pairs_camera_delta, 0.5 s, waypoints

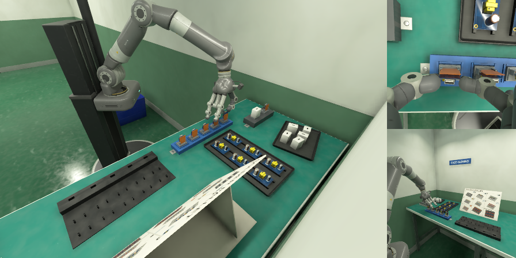R 165 -88 912, 10 91 39, -76 32 -56, 24, tips 0 -27 159, 30 106 172, 0 20 160, -30 100 173. Base. Camera 564, 0 -80 -61

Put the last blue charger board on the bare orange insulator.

position x=-3 y=+7 z=+2 rotation rx=+3.0 ry=+2.2 rz=-2.8 grip=-15 thumb thumb_x=+0 thumb_y=+4 thumb_z=-3 index index_x=+0 index_y=+5 index_z=-4 middle middle_x=+0 middle_y=-5 middle_z=-2 ring ring_x=+0 ring_y=+0 ring_z=+0 | base forward=+0 left=+0 turn_left=+0.0
